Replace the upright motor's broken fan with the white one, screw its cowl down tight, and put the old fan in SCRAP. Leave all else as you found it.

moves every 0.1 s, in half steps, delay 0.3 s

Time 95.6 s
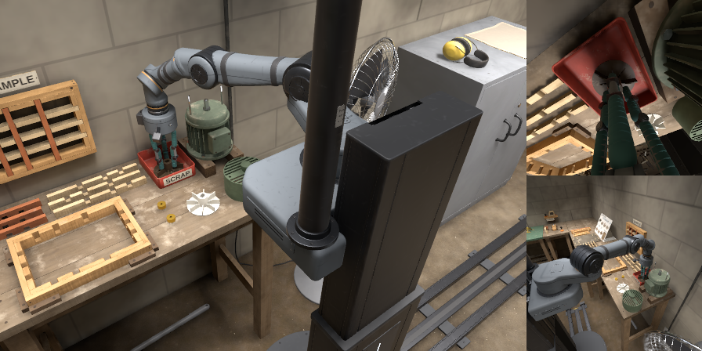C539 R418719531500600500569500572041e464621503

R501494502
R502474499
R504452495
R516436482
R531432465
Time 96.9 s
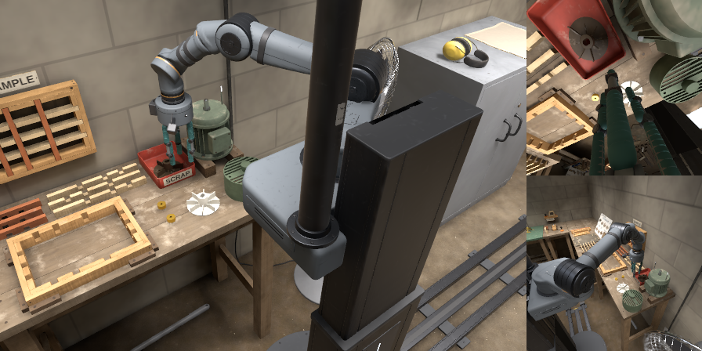C539 R438698507499600501569500573048e488593487

R531548465
R511544487
R502528499
R500510500
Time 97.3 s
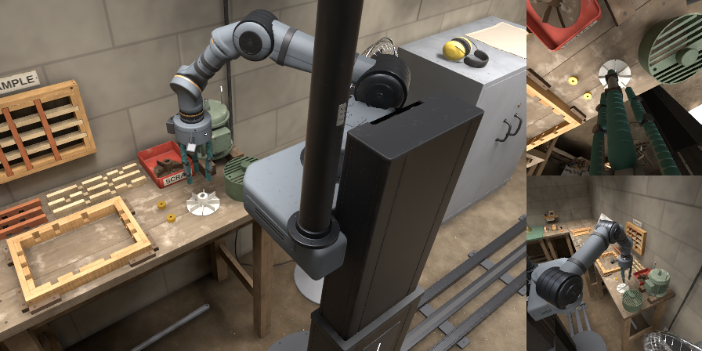C539 R452705492500600501569500573048e494593479

hold
hold
R498522496500500500495
R495542496500500500493
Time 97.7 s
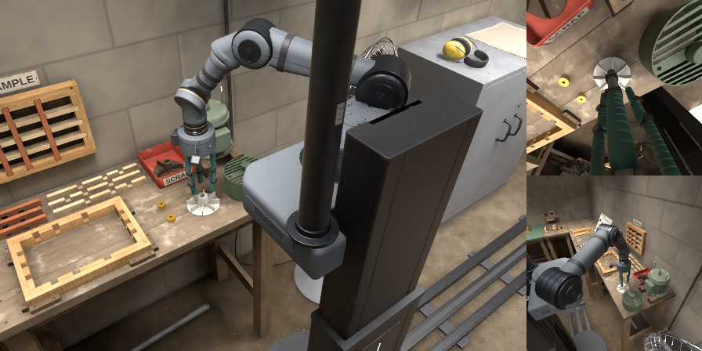C539 R452710491500600500569500572048e493595479

R496546497
R499538498
R502524499
hold
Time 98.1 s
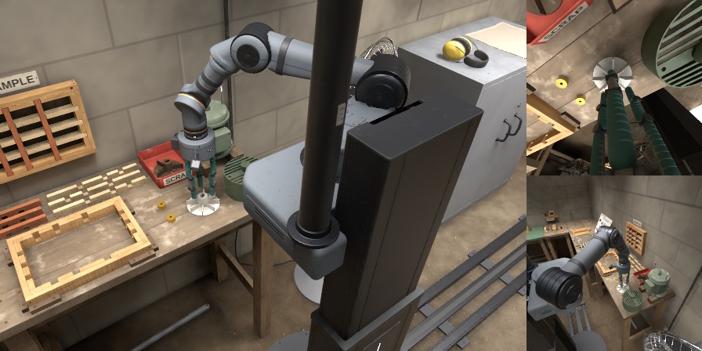C539 R452716490501600500569500572041e491601480

hold
R500498500500500500476
hold
hold
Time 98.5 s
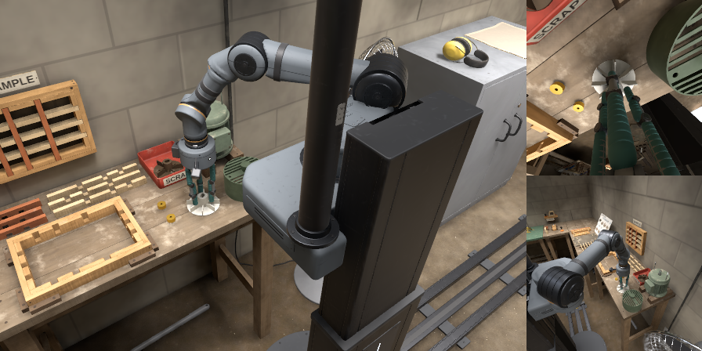C539 R452720490500600500569500572041e490603480

hold
hold
hold
hold
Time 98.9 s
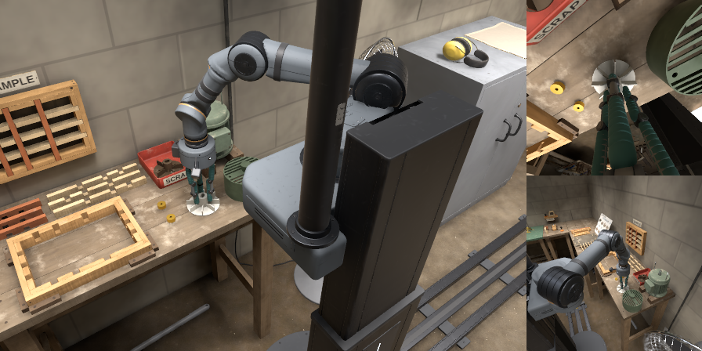C539 R452720490500600500569500572029e490603480

hold
hold
hold
R500478500
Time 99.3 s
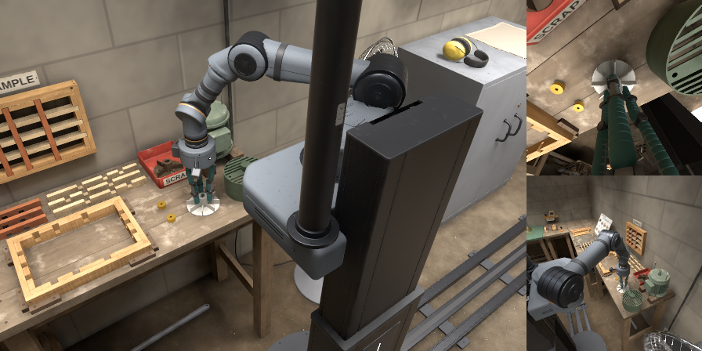C539 R452720490500600500569500572028e490603480

R498454501
R498426505500504500500
R501408511500506500500
R501396522500510500500e527432504
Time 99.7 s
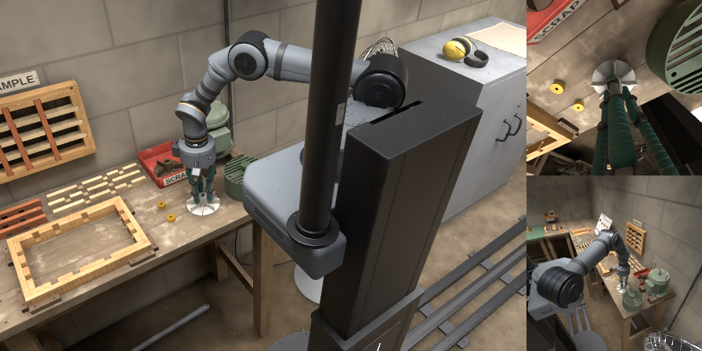C539 R452716490500600500569500572028e491599479

R500396534499516498500e525442512
R501400543499522498500
R498404551499524498500
R497408558499524498500
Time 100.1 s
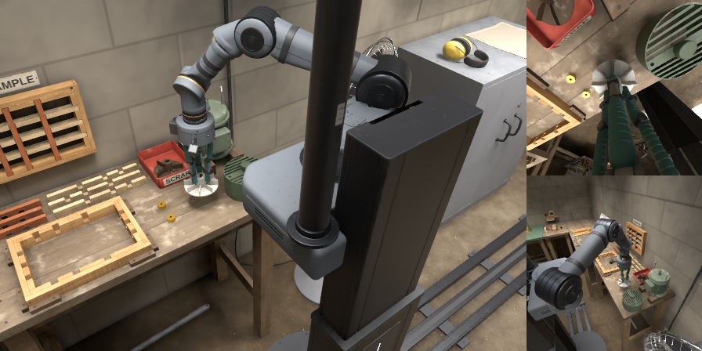C539 R452696494499600500573501568028e497584480

R497410565502524499500
R498416572502526499500
R500420575500526500500
R499426582500524500500
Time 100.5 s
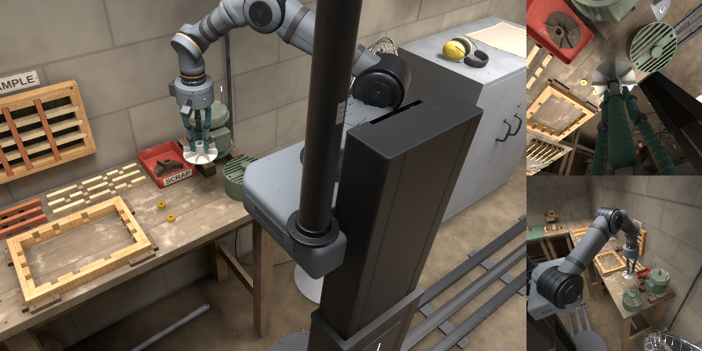C539 R451675505500600499584501554028e500574486

R498432588502524499500e493496545
R497440590502524499500
R498448592502524499500
R497464595502518499500
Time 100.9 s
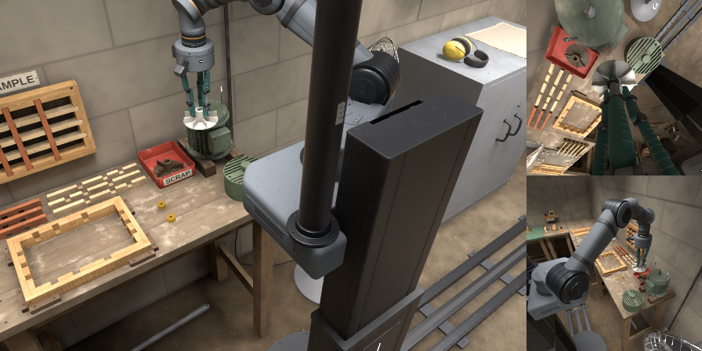C539 R451657523499600499593501537028e501570496

R499482594502512499500
R500512575502508499500
R499536553
R499550528503502501500
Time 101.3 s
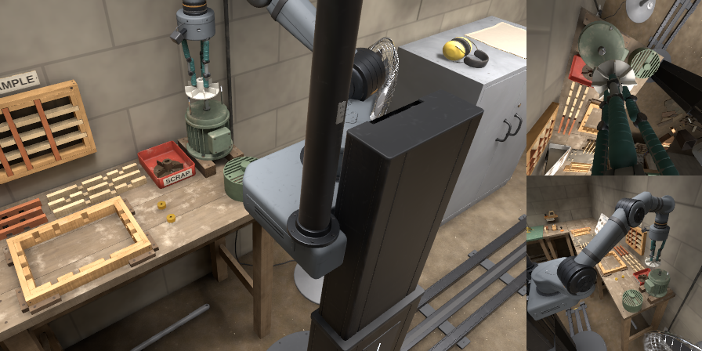C539 R451647543500600499598500522028e495572508

R501554511
R501546502
R500536500
R500520500
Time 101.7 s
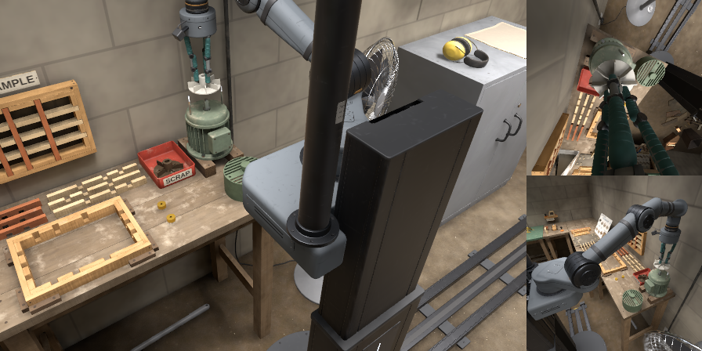C539 R450655553500600500598500518028e493579513

R500506500
R502500499
hold
R500500500
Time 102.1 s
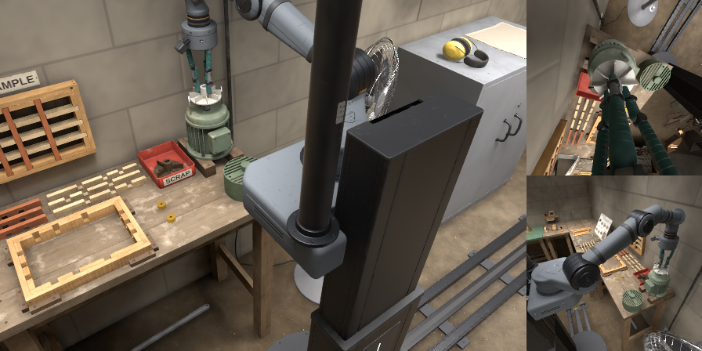C539 R450662553500600500598500519028e493582513

R500508500e504512498
R500516500
R503520501
R500520500
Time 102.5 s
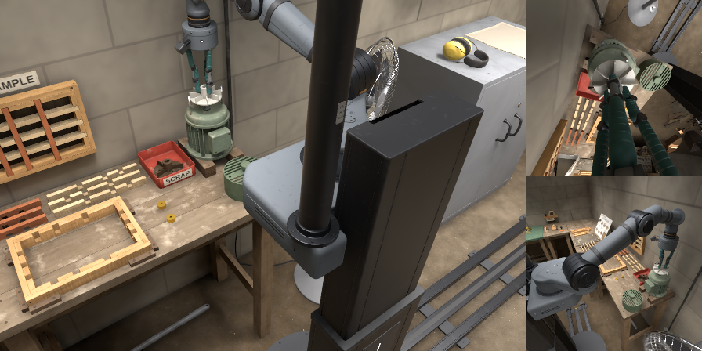C539 R450662553500600500598500519028e493583513

R500520500
R500522500
R500528500
R500532500
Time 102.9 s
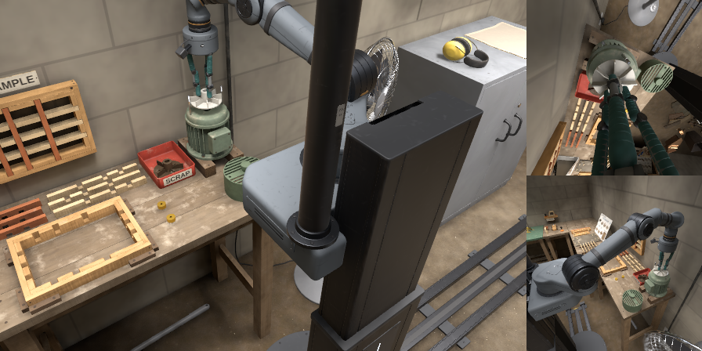C539 R451666553500600500598500518028e493585513

R500532500
R502532499
R502532499
R502532499
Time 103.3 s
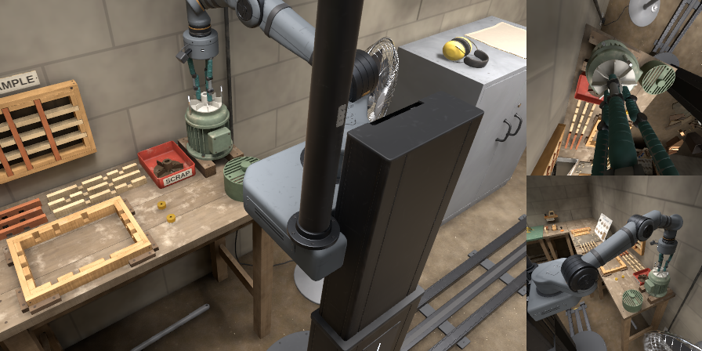C539 R450670553500600501598500519028e493587514

hold
hold
R502514499
R502500499
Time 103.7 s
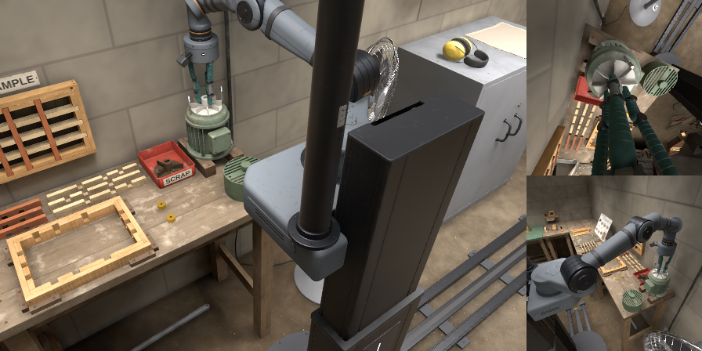C539 R450671553499600501598501518028e493588514

R502496499
hold
hold
R502498499
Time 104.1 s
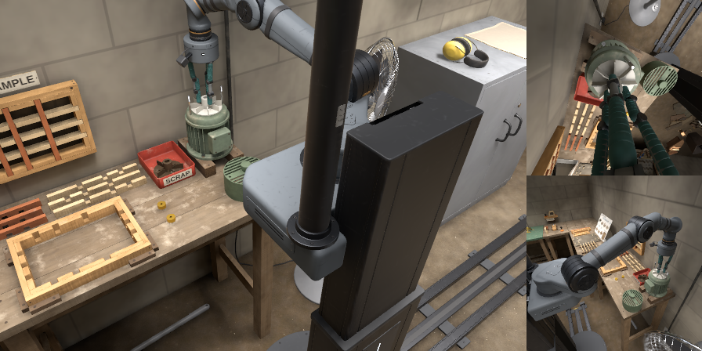C539 R450671553500600500598500518028e493587514

hold
hold
hold
R500500500
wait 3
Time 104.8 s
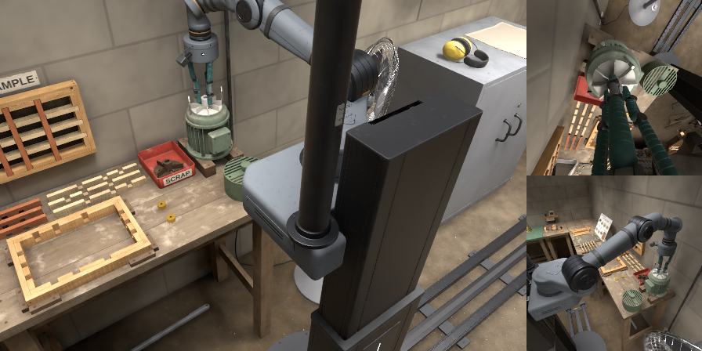C539 R450671553500600500598500518028e493587514

R500500500500500500514
hold
hold
hold
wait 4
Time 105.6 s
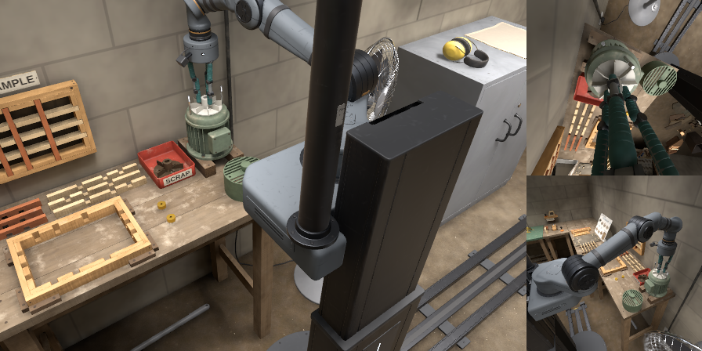C539 R450671553500600500598500518031e493587514

R502494499
R502474499
R502452499
R502438499500498500500
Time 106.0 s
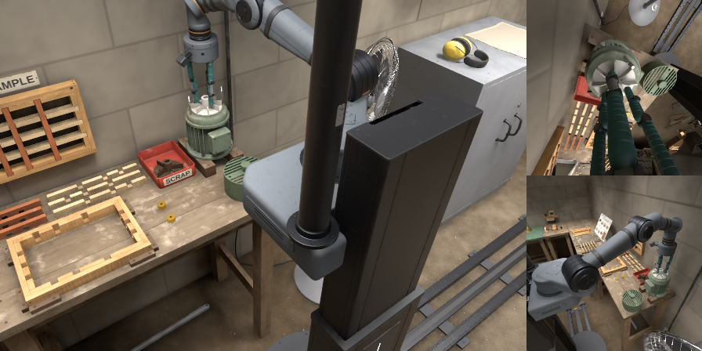C539 R450671553500600500598500518042e493587514

R507438492500494500500
R520460473500490500500
R536486453499484498504
R550510437499474498500
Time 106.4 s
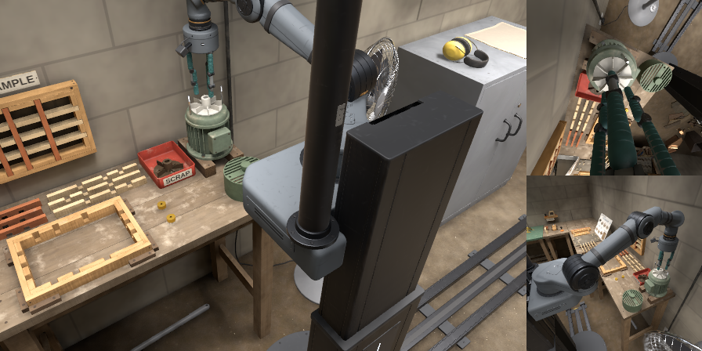C539 R451660553499600500598500520042e495579512

R558530427500468500506e562480451
R561546424498464501500
R560554422497464499500
R556558427497464499500
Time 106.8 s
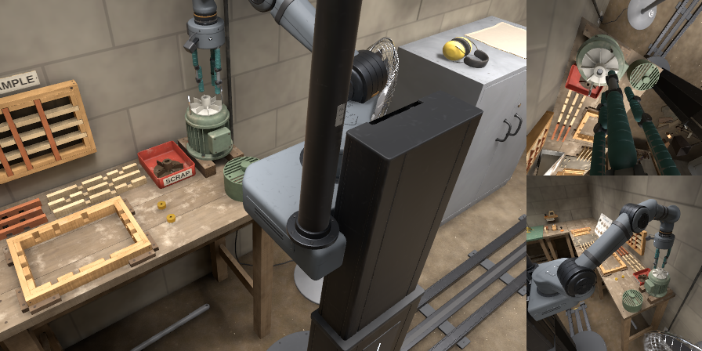C539 R460659542500600501594500535048e506573503

R552564428497464499504
R552570433499468498500
R549574439499474498500
R539578449498484501500
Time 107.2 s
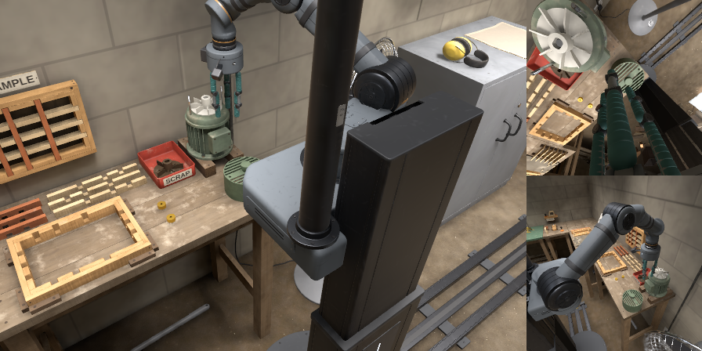C539 R473671525500600501580500559049e515571492

R529576461498492501500
R516560480
R504540495
R500520500
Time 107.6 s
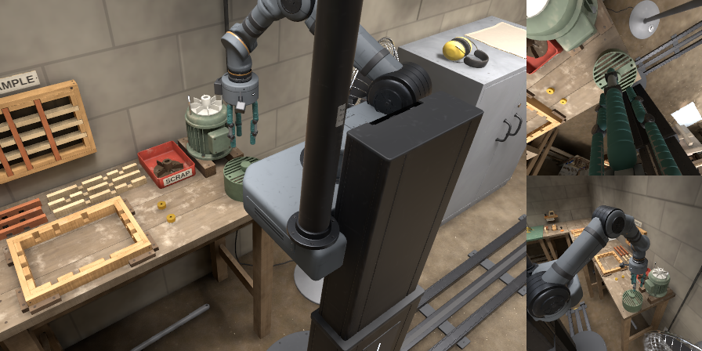C539 R482688513500600501569500572052e517575487

hold
hold
hold
R498502501500500500496
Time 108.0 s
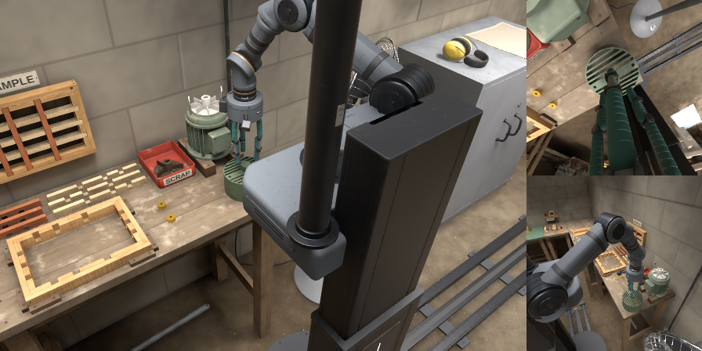C539 R484696511500600500569500572052e516578488

R498516501
R499530498500500500493
R499536498
R497536499
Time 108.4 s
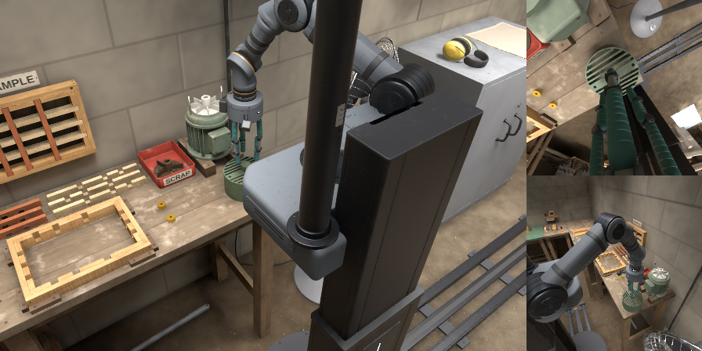C539 R484696511500600500569500572048e516579488

R498534501
R500528500
R500514500
hold
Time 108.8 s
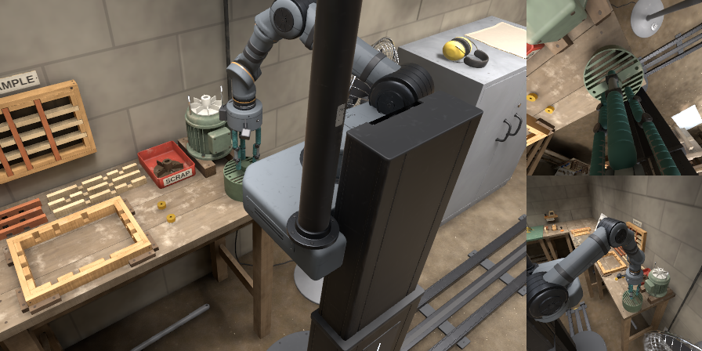C539 R483704511500600500569500572044e513585490

hold
R500500500500500500478
hold
hold
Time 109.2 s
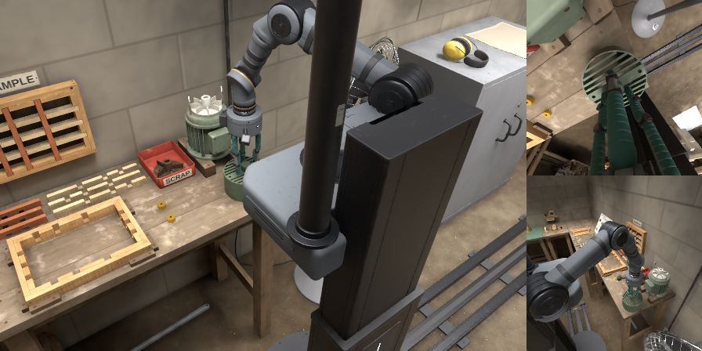C539 R483707511500600500569500572044e513586490

hold
hold
hold
hold
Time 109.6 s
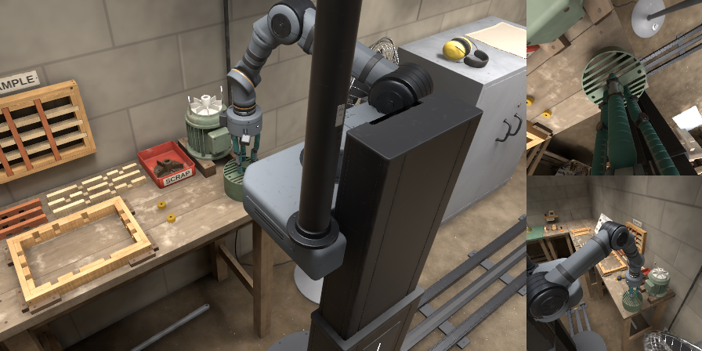C539 R483707511500600500569500572031e513586490

hold
hold
hold
hold
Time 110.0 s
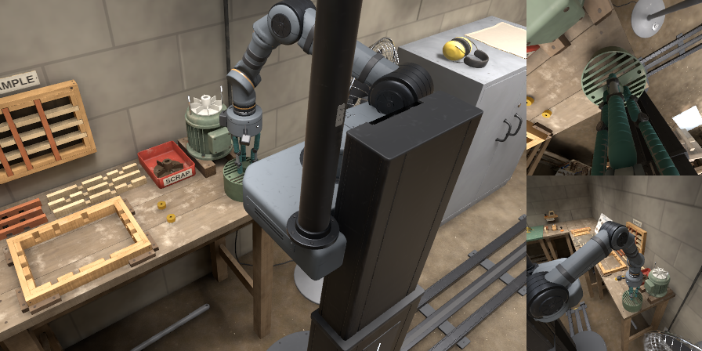C539 R483707511500600500569500572031e513586490

hold
R500476500
R500448500
R499418503
R496396505
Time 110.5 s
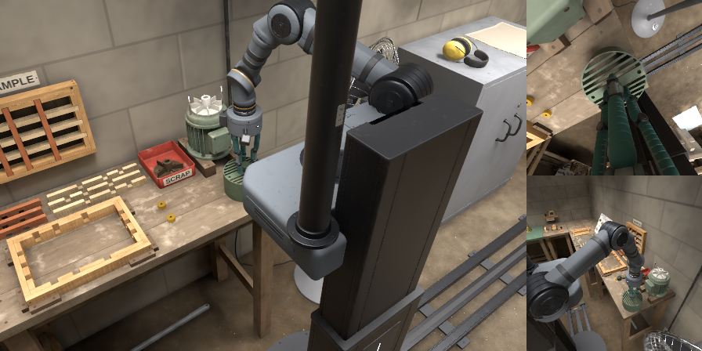C539 R483705511500600500569500572031e513585490

R492384511
R488382516
R483388523
R477390529e510460501
